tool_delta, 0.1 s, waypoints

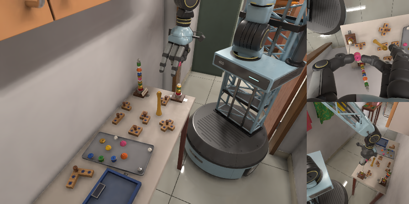R 114 438 823, -5 100 -8, -58 -9 -81, 15, tips 0 -21 157, 30 96 176, 0 17 160, -30 96 176. Base. Camera 1357, -1 63 77, 100 1 0

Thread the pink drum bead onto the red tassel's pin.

R490482493501500493485t500503499i500500500m500495498r500500500 B500500499
